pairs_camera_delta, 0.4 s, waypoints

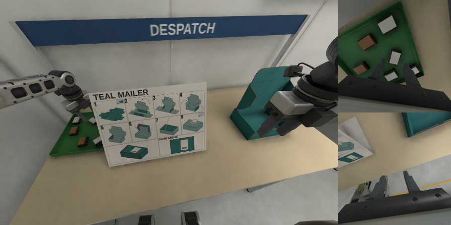R 286 52 312, 0 70 72, 100 -4 4, 48. L -411 16 584, 0 70 72, 48 -63 61, 48. Base. Head -3 46. Camera 1311, 0 -70 -72

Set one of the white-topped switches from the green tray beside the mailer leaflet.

R: position x=+1 y=+0 z=+0 | L: position x=-4 y=+25 z=+31 rotation rx=+0.0 ry=+0.4 rz=+0.3 | base forward=+0 left=+0 turn_left=+0.0 | head pan=+0.1 tilt=+0.0
